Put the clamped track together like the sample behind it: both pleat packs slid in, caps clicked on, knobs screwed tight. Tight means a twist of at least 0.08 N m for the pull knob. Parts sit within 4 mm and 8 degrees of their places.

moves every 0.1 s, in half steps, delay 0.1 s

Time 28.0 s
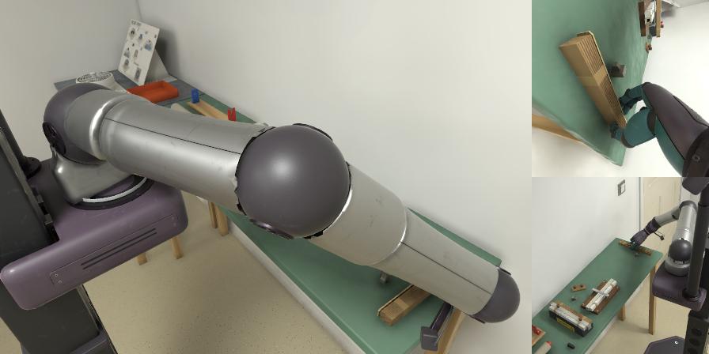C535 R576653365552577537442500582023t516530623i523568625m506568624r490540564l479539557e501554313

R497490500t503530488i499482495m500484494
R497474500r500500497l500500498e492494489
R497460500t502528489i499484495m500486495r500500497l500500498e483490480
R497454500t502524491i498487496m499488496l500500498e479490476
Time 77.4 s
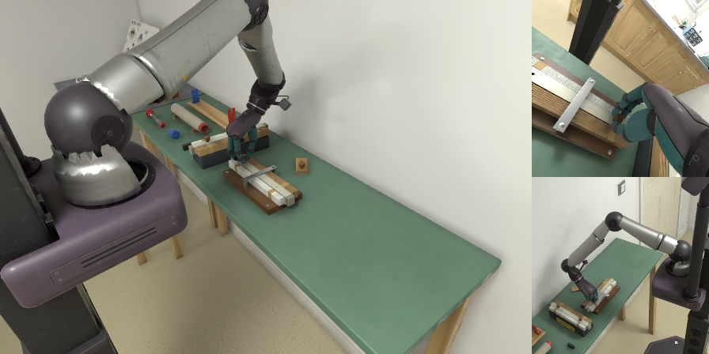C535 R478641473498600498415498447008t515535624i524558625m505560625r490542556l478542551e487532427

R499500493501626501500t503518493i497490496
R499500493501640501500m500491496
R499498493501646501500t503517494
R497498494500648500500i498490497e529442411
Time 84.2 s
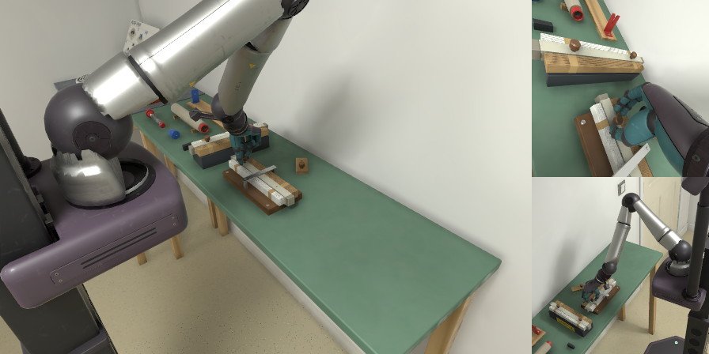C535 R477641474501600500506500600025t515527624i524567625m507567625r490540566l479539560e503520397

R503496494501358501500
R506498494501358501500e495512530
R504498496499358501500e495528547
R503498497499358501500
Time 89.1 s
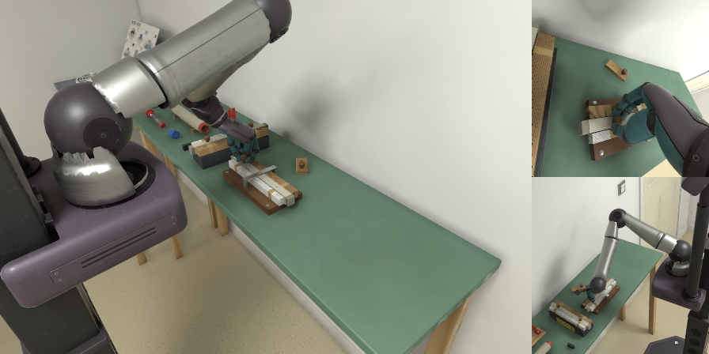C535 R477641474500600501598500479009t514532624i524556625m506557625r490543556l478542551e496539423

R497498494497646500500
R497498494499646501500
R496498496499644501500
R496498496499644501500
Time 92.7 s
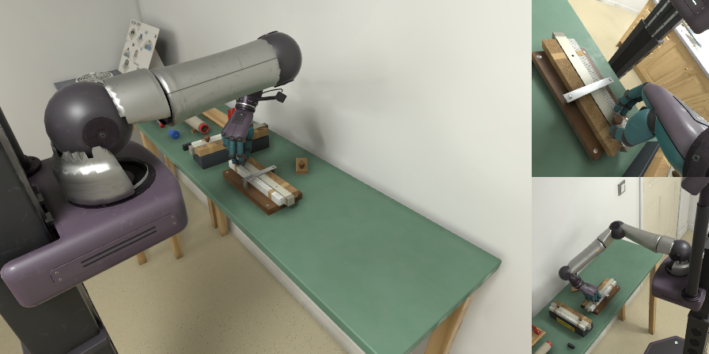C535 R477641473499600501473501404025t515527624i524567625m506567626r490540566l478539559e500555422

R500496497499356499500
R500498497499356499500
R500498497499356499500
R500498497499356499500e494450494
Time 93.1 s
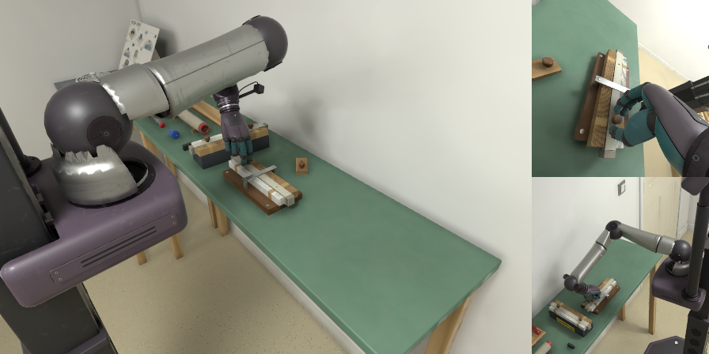C535 R477641473499600500550500413025t515527624i524567625m506567626r490540566l478539559e495548426

R499496499500358497500
R499496499501358499500
R497496497500358500500
R499498496500358500500e524440444
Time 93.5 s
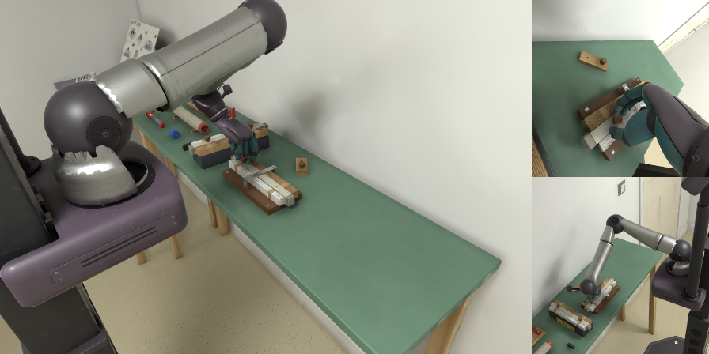C535 R477641473500600500597500474025t515527624i524567625m506567626r490540566l478539559e496539422

R497498494500358500500
R497498494500358500500e536448419
R497498494500358500500
R496498496500358500500
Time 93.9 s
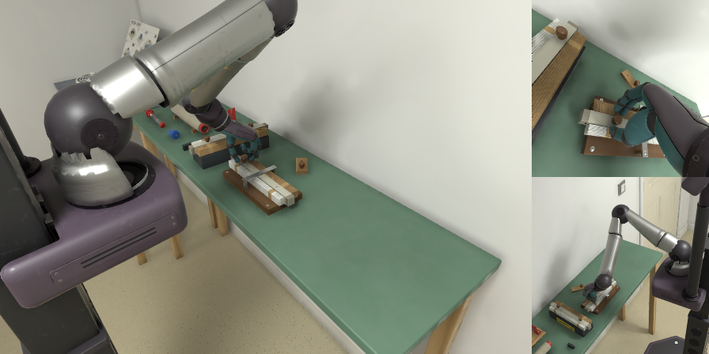C535 R477641474500600499587500550025t515527624i524567625m506567626r490540566l479539559e501530411

R497498494501358501500e533458402
R499498496501356501500
R500498494501356501500
R502498496503356500500
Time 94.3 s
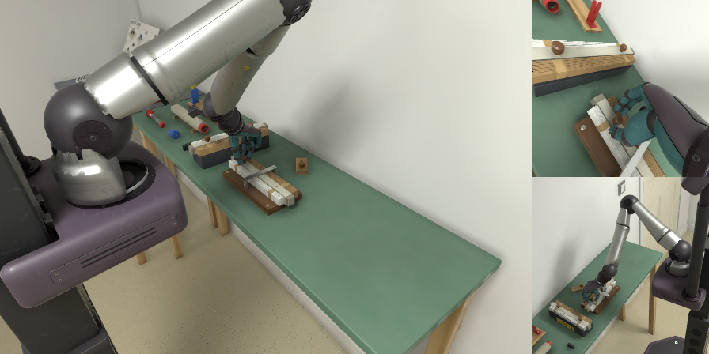C535 R477641474500600499525501597025t515527624i524567625m506567626r490540566l479539559e504523398

R502498496501358501500
R503496494501358501500
R503496494500358503500
R506498494500358503500e492526547
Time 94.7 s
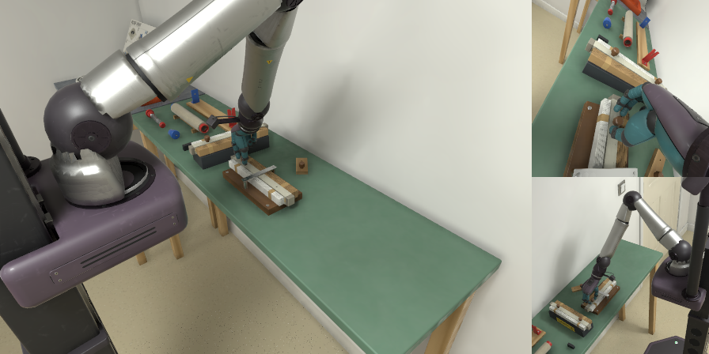C535 R476641473501600500449500586025t515527624i524567625m506567626r490540566l479539559e502520398

R504498496499358501500
R506498497499358501500
R504498499499358501500
R503498500499360501500
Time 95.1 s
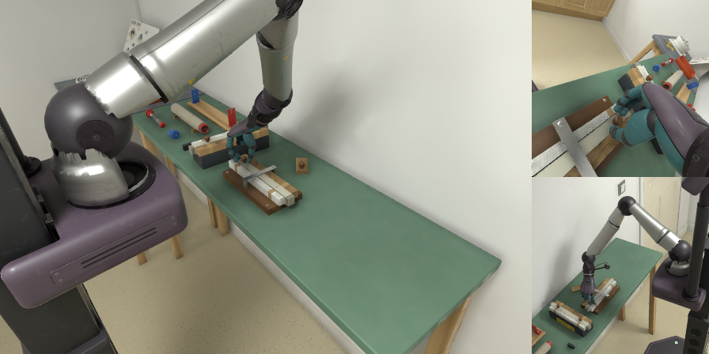C535 R477641473500600501403500525025t515527624i524567625m506567626r490540566l479539559e501526408

R503498500497360500500
R501498501497364500500
R501498501497398500500
R499498501499440501500
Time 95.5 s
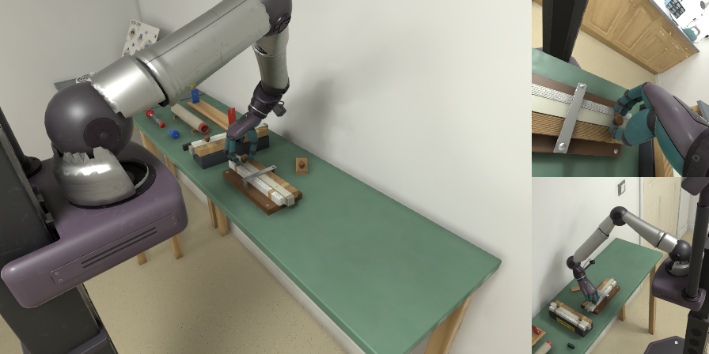C535 R477641473500600500412500453025t515527624i524567625m506567626r490540566l479539559e495534421

hold
hold
R500498500
hold
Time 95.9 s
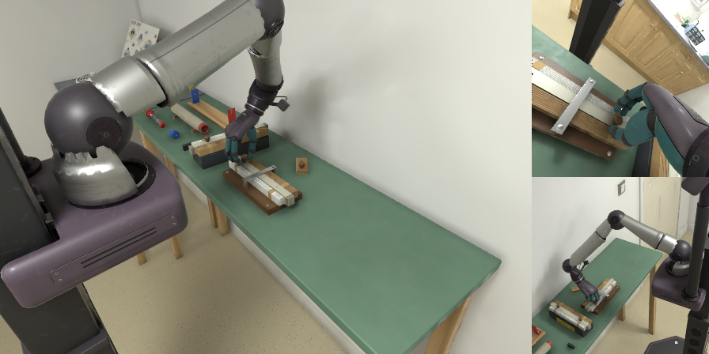C535 R477641473499600500417499444025t515527624i524567625m506567626r490540566l479539559e494535423

hold
Rt500505500i500496500m500494500
hold
Rt500505500i500496500m500494500
Rt500505500i500496500m500494500
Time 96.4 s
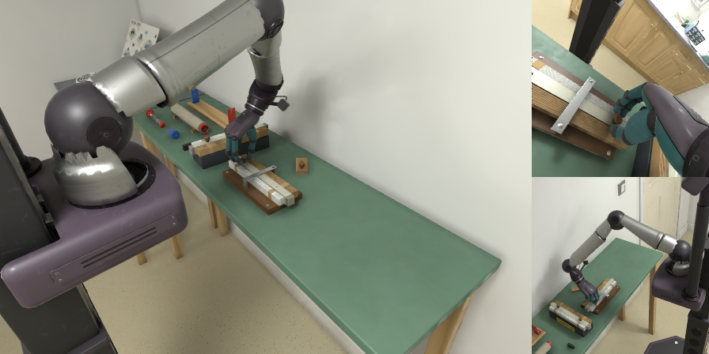C535 R477641473499600500417499444017t515530625i524563625m506562626r490540566l479539559e494536423

Rt499500500i500496500m500494500
Ri500495500m500499499
Rt500499499i500495500
Ri500495500
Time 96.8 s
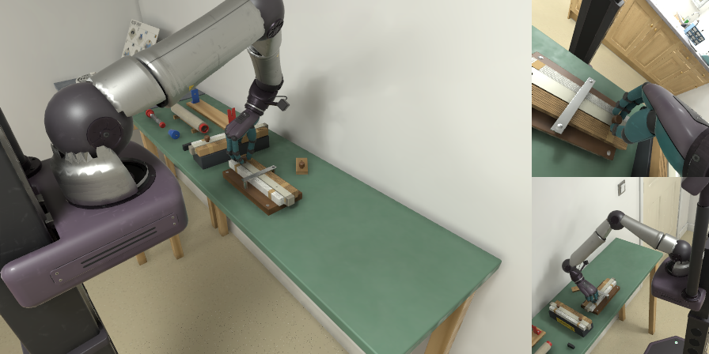C535 R477641473499600500417499444013t515530625i524559625m507559626r490540566l479539559e494536423

Rt500505499i500499499m500497499
Rt501512497i499496498m500494498r500501498l500500499
Rt501518495i498494497m499491497r500500497l501500497
Rt501513497i498494498m499493498
R499498496501520499500r500500497
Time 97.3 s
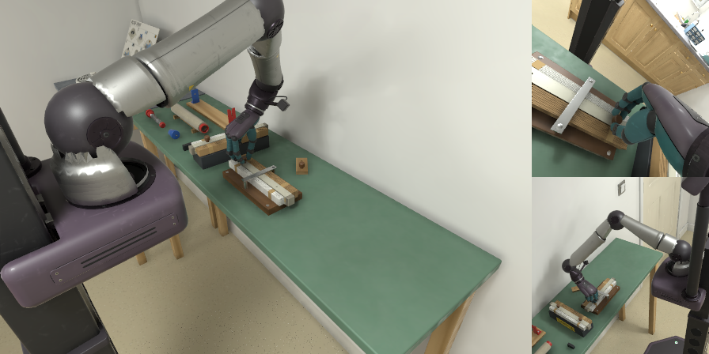C535 R477641473499600500417499444010t515533624i524558625m506558625r490540564l479539557e494536423

R497498497501562499500t501511497i499494498r500500497l501500498e519478468
R497498497501604499500m500494497r500500497l500500498
R500498497500630500500
R500498497500642500500t501513496m500494497r500500497l500500498
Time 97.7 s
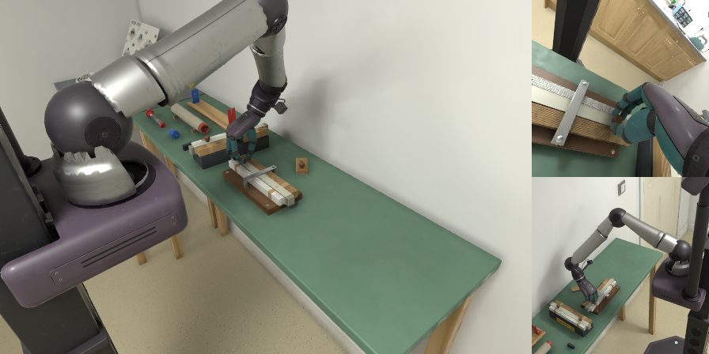C535 R477641473500600500403500475010t515532624i524557625m506557625r491540560l479540555e498531416

R500498497501644501500t501515495m500493497l500501498
R500498497501646501500t502517494i499493497m500492496l500501498
R500498497501646501500r499501498l500501498
R500498497501646501500
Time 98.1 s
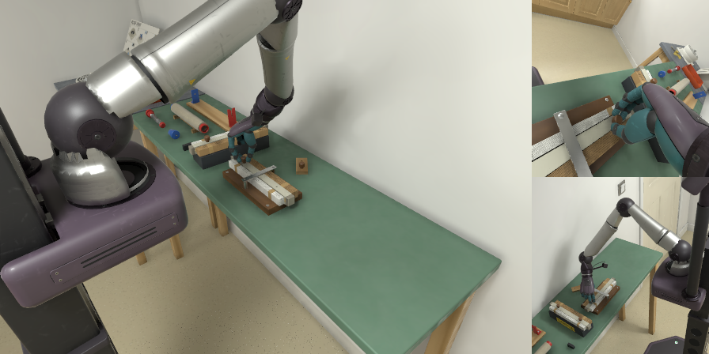C535 R477641473500600500414500551009t515532624i524557625m507557625r491540558l479540553e502523402

R500498497500646500500t502518494i498494498m499492496l500501499
R500498494500646500500r500502499l500501499
R500498494500646500500e520518475
R500498494501646499500
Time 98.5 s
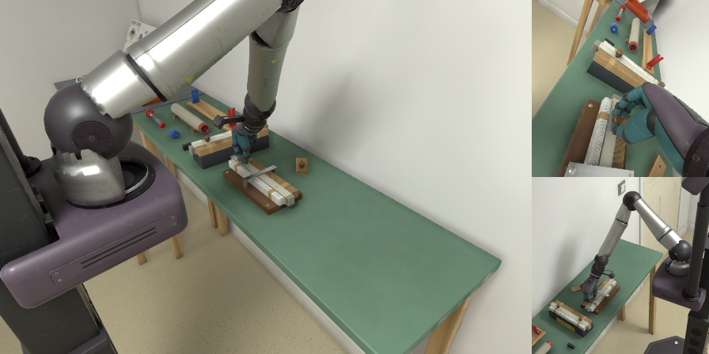C535 R477641474500600500477500597010t515532624i523557625m506557625r490542556l478542551e504520396

R500498494500646497500
R499498496499646499500e496550565
R499498496499646499500
R499498496499646499500e471552597
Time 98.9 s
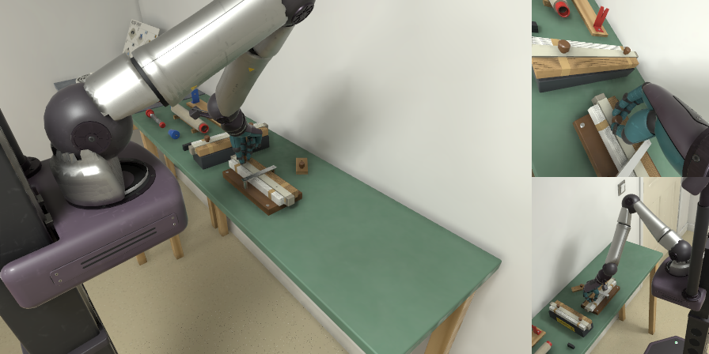C535 R477641474499600500555500584009t515533624i523557625m506558625r490542556l478542551e504528403

R499498496500646497500
R499498496497646497500e463560594
R499498496497646497500
R499498496499646499500
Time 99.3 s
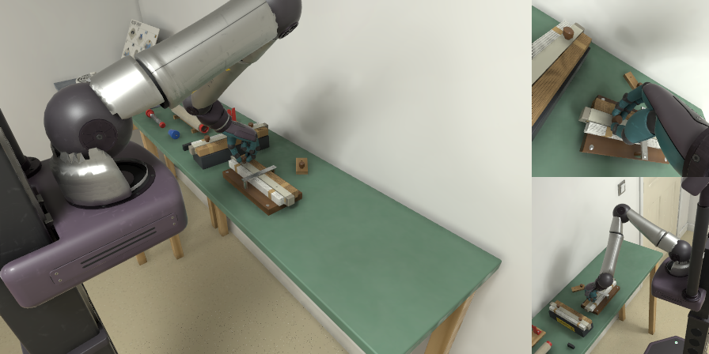C535 R477641473499600501598501519009t515533624i523557625m506557625r490542556l478542551e499536417

R496498496499646499500e475568557
R497498497499646499500
R497498497497646500500
R497498497499646501500
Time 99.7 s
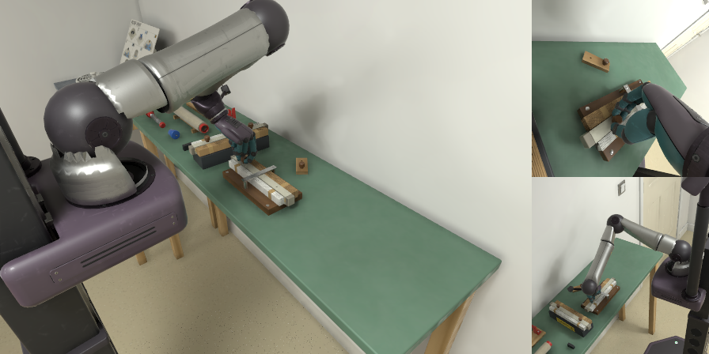C535 R477641473500600501582500442010t515532624i523557625m506557625r490542556l478542551e496546425

R499498496499646501500e495534513
R499498496500646500500
R497498497500644500500
R497498497500644500500
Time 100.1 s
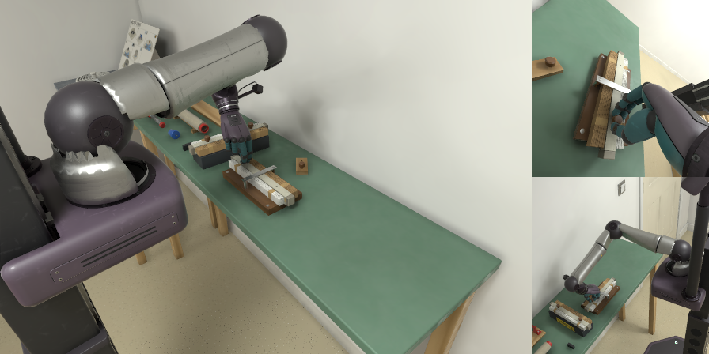C535 R477641473500600500515500401010t515532624i523557625m506557625r490542556l478542551e496552425

R500498497501646501500
R500498497501646501500e558532428
R500498497501646501500
R500498497501646501500
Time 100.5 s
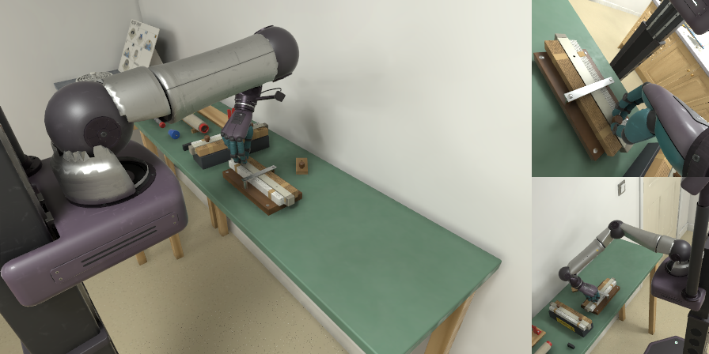C535 R477642473501600500440500420009t515532624i523557625m506557625r490542556l478542551e504556416

R500498497501646501500i499495498m499491496r500501500
R500498497501626501500
R500498497501584501500
R500498497501544501500
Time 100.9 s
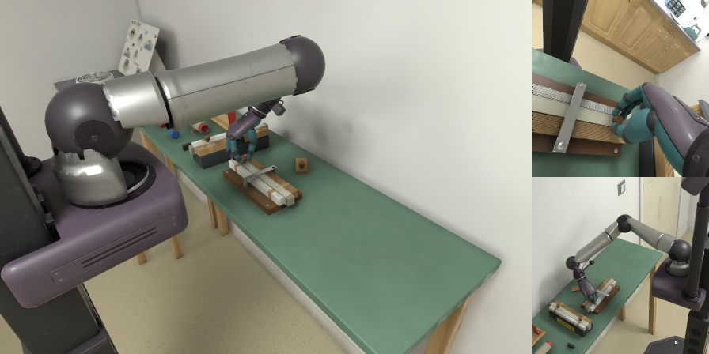C535 R477642473500600499402500483009t514533624i523557625m506557625r490543556l478542551e513555400

hold
hold
hold
Rt502514496i499496499m500493497
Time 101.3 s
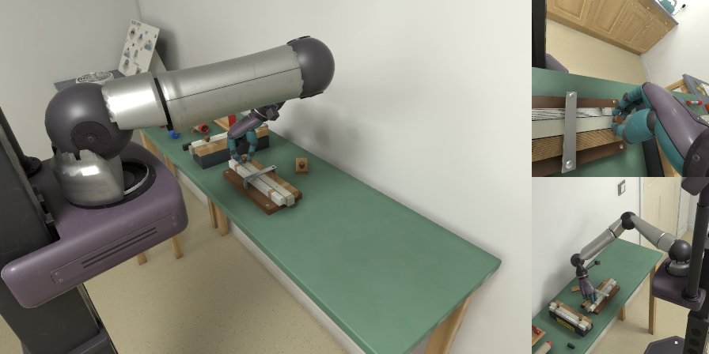C535 R477641473500600499400500495009t514533624i523557625m506558625r490543556l478542551e513555398

Rt501505499i500498500m500497499
Rt500499500i500501500m500501500
Rt500497500i500503500m500503500
Rt500495500i500505500m500505500
Rt501494500i500508500m500508500r500500503l500499501
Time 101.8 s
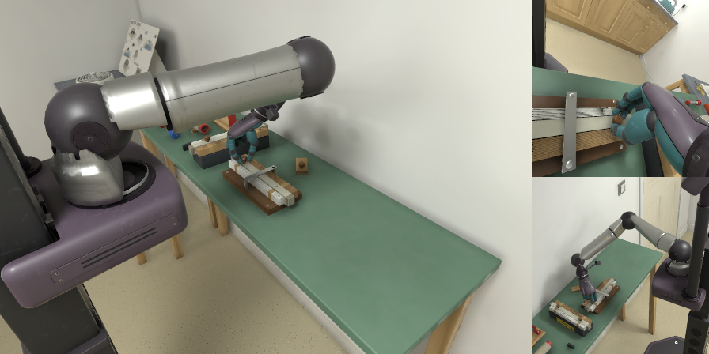C535 R477641473500600500400500495016t514529624i524560625m506561625r490543556l478542551e514555398

Rt501497500i500506500r500500504l501498505
R499498499r500499504l500499504
R499498499500498500500m501501500r500497506l500499503
R499498499500486500500l501498503
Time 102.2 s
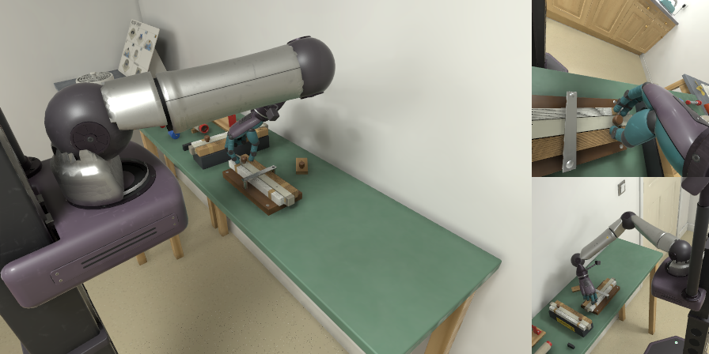C535 R477641473500600500400500495025t515526624i524566625m506567625r490542561l478540555e513555398

R499498499500468500500l501498503
R499500499500434500500r500500502
R499500499500400500500r500500502
R499498499500374500500l500501501
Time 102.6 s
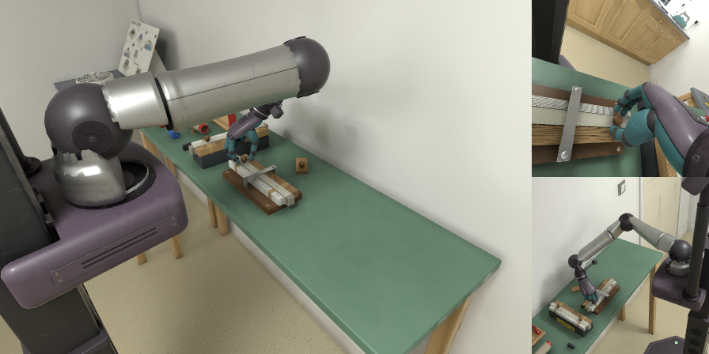C535 R477642473500600500406500466025t515526624i524566625m507567625r490540565l479538558e510556405

R499498499500362500500
R499496499500358500500l500501501
R500496497499356499500l500500501
R500496497499356499500
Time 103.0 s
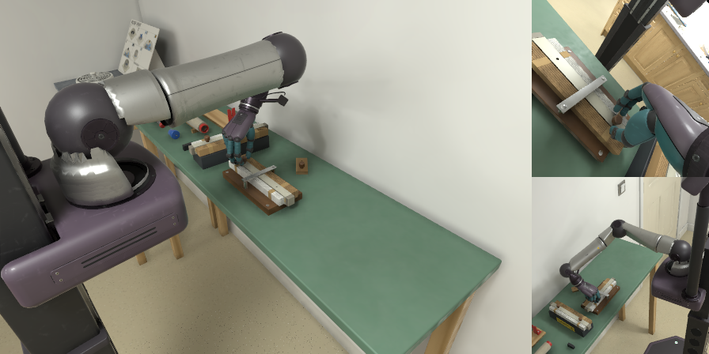C535 R477642473499600501455500411025t515526624i524566625m507567625r490540566l479539559e501556420

R500496497499356499500
R500498497499356499500
R500498497499356499500e474460522
R499498499499356499500
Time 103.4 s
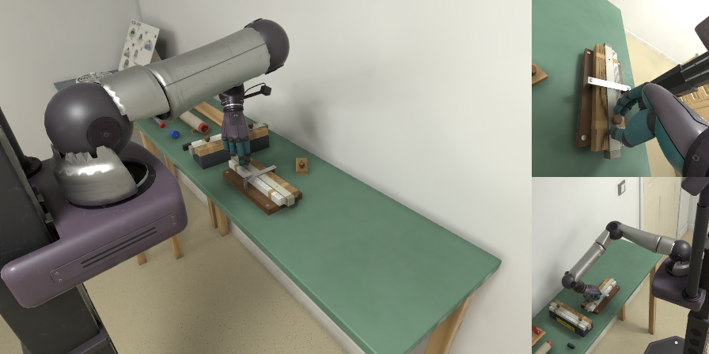C535 R477642473499600500532500405025t515526624i524566625m507567625r490540566l479539559e495550426

R499496499500358497500
R499498499500358497500
R500496497501358499500e511446471
R500498497500358500500
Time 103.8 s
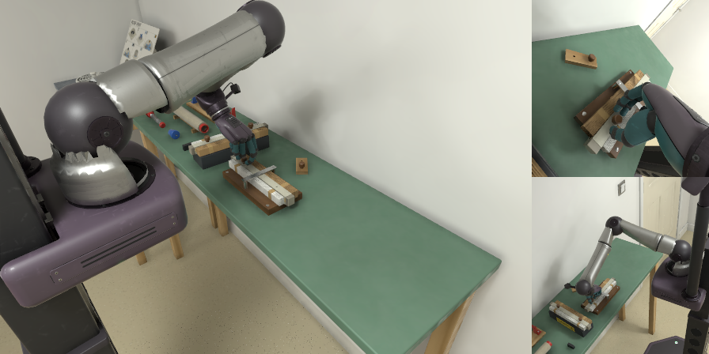C535 R477642473500600500590500456025t515526624i524566625m507567625r490540566l479539559e495541424

R499496496500358500500
R497498497500358500500
R496498496500356500500e533444421
R497498494500356500500
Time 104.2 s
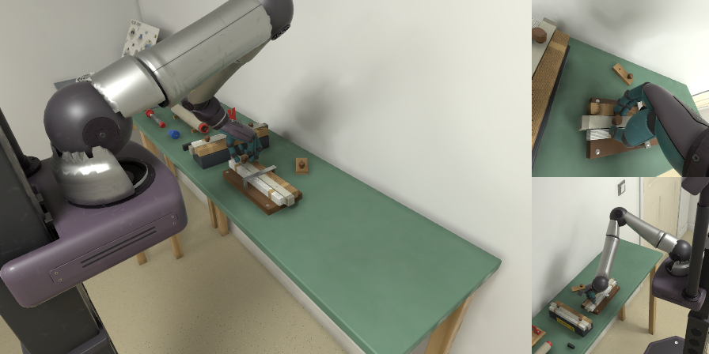C535 R477641474500600500595500532025t515526624i524566625m507567625r490540566l479539559e499532415

R497498494500358500500e539456402
R497498494500358500500
R497498494503358500500
R500498494501358501500
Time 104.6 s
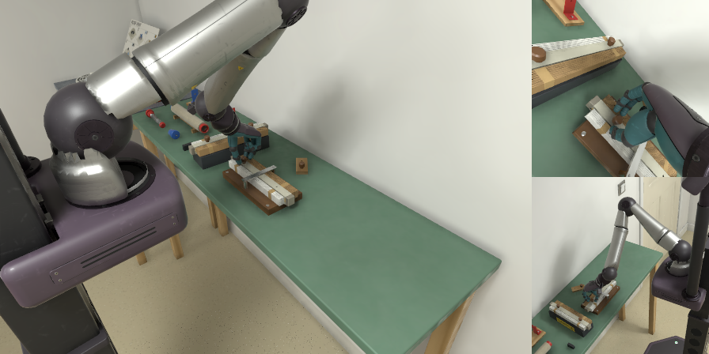C535 R477642474501600499544501590025t515526624i524566625m507567625r490540566l479539559e504525401

R502498493501358501500
R503496494501358501500
R503496494501358501500
R503498494500358503500e492510530
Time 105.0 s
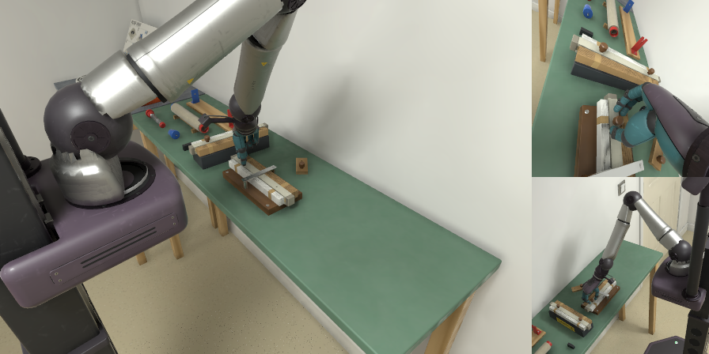C535 R476641474501600500468500595025t515526624i524566625m507567625r490540566l479539559e503520397

R504498496499358501500
R504498496499358501500
R503498497499358501500
R504498496499358501500e481556582
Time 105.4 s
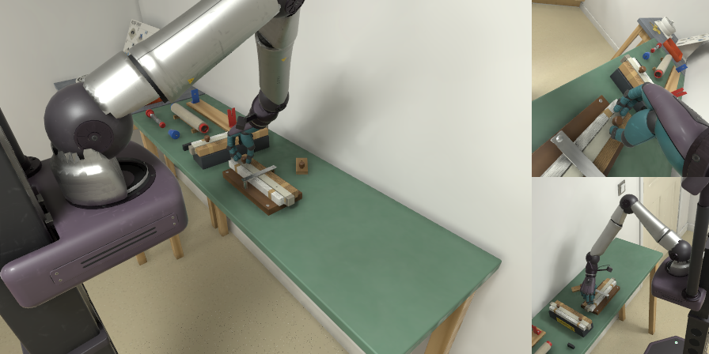C535 R476641473501600501410500544025t515526624i524566625m507567625r490540566l479539559e502525404

R504498499499358501500
R503498500497358500500
R501498501497362500500
R501498501497398500500
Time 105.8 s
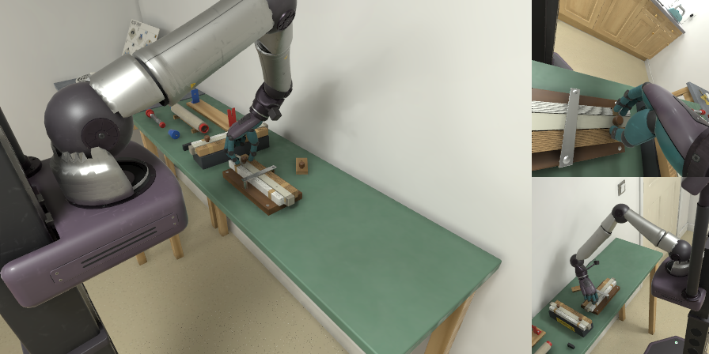C535 R477642473500600501406500467025t515526624i524566625m507567625r490540566l479539559e497533418

R501496501497440500500
hold
hold
R499500499
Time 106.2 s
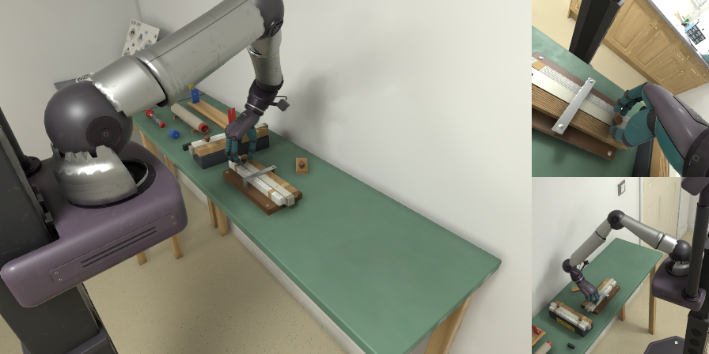C535 R477641473500600500417500444025t515526624i524566625m507567625r490540566l479539559e494535423

hold
hold
Rt500505500i500496500m500495500
Ri500495500
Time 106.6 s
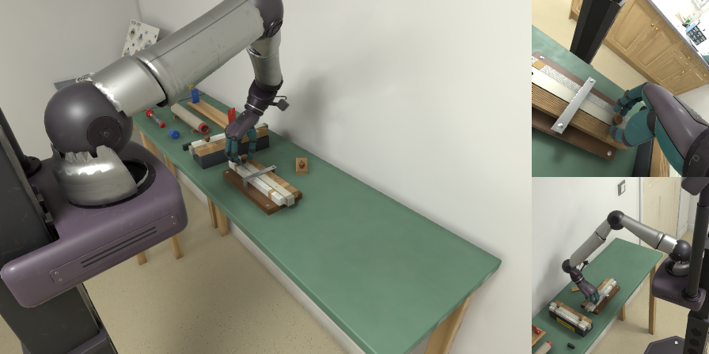C535 R477641473500600500417500444023t515527624i524566625m507566625r490540566l479539559e494535423

Rt500505500i500495500m500495500
Rt500504500i500495500m500495500
Rt500499500i500495500m500495500
Ri500495500m500495500
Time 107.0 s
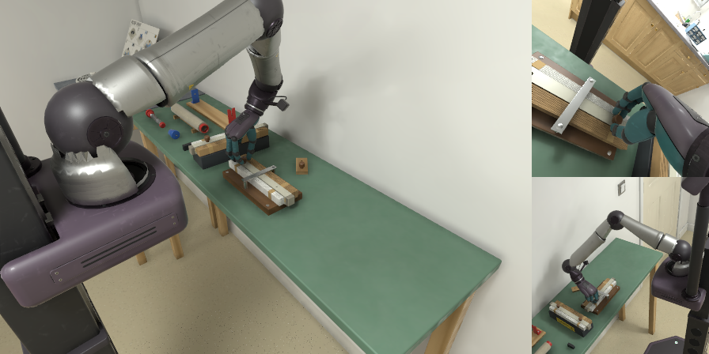C535 R477641473500600500417500444013t515531625i524559626m507560626r490540566l479539559e494535423

Ri500494500m500499500
Rt501510498i499496499m499496498r500500499
Rt502520494i498493496m499492495r500500497l501501498
Rt502521493i498492495m499491495
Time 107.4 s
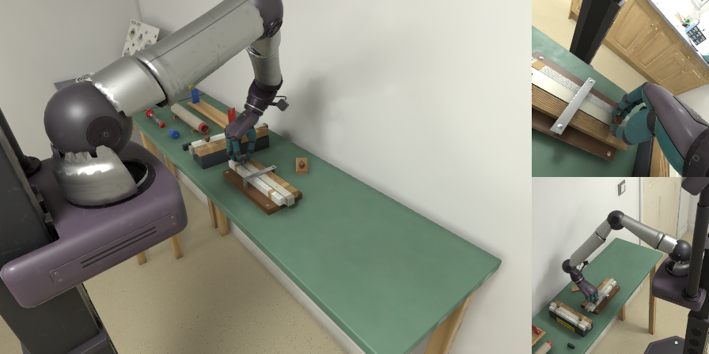C535 R477641473500600500417500444010t515532624i524557626m506558625r490540565l479539559e494535423

R500498497500506500500t502517494i498492496m500492496r500500497l501501497
R497496497500540500500t502517495i498491497m500491497r500500497
R499496496501582501500t501518494i498490497m500491496r500500497l500500498
R499496496503618500500m499490496r500500497l500500498
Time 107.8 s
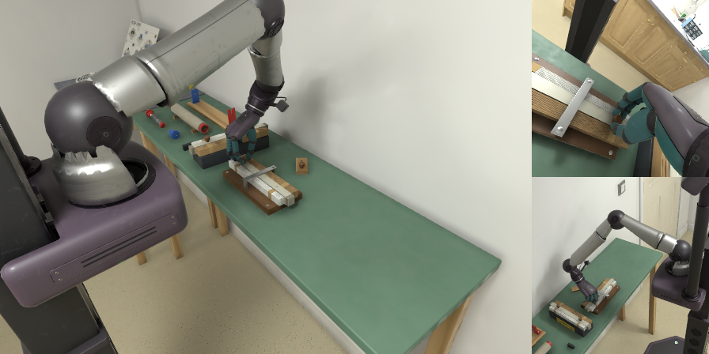C535 R477642473500600500409500459010t515532624i523557625m507558625r490540561l479540556e496534420

R500498497501634501500
R500498497500642500500t502522492i498490496m499489495r500500497l500501498
R500498497500644500500t503525491i498489495m499488494l500501498
R500496497500644500500i498488495r500501498l500501498
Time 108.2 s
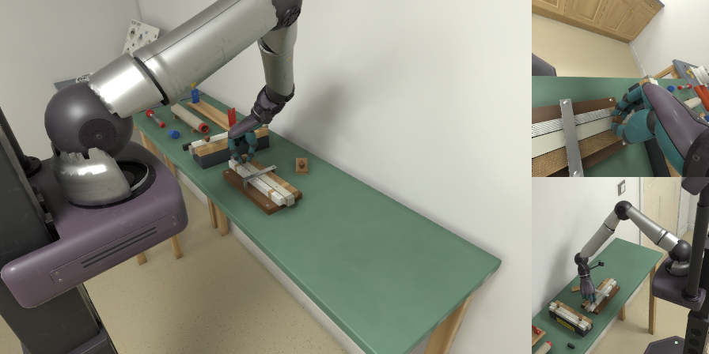C535 R477642473500600500405500532009t514533624i524556625m506557625r490540558l479541553e502526407

R500496497501644501500t503525490l500501498
R500498497501644501500r499501499
R500498497501644499500
R500498497501644499500r499501499e513500471
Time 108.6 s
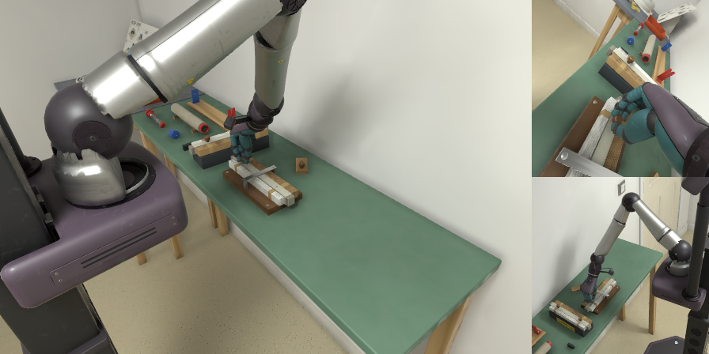C535 R477642473500600500456500590008t514533624i524556625m505557625r490541557l478542551e503520397

R500498497500644500500
R500498494500644500500e514536514
R500498494499644499500r500502499
R499496496499644499500e489546572
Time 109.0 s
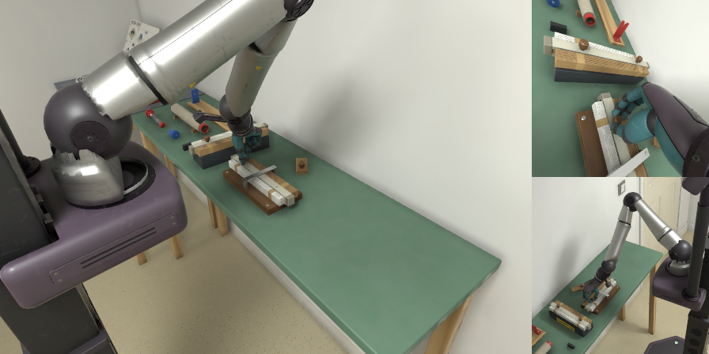C535 R477642473499600500533500594008t514533624i524556625m505557625r490542556l478542551e505524398

R499496496499644499500
R499496496500644497500e470552596
R499498496499644496500
R499498496497644497500
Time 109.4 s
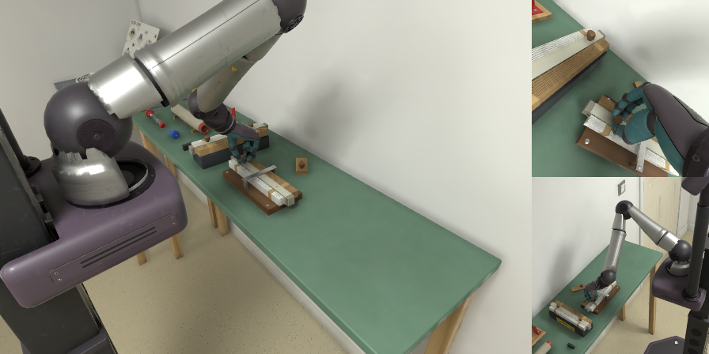C535 R477642473499600501590500543008t514533624i524556625m505557625r490543556l478542551e501532412

R499496496499642499500e466560577
R499496496499642499500
R499498496499644499500
R499498496497644500500
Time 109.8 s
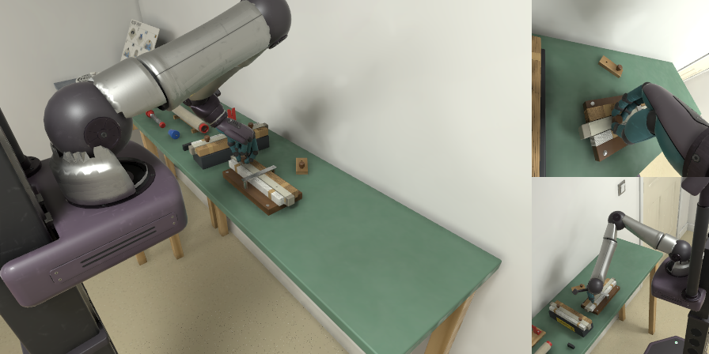C535 R477642473500600501594500467008t514533624i524556625m505557625r490543556l478542551e496541423

R499498496499644501500
R499498496499644501500e501562513
R499498496500642500500
R497498497499636501500
